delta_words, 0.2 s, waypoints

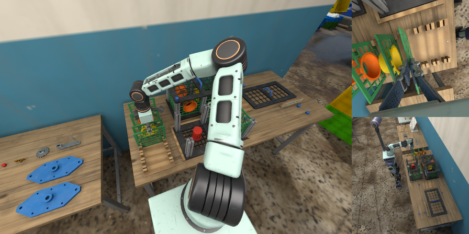R -149 644 443, 0 100 0, 33 0 -94, 4. Base. Head -20 50. Camera 818, 0 77 64, 100 0 0

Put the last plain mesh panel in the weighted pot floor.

R right 8 up 114 away 1 tipaway 0 close 4 B500500500
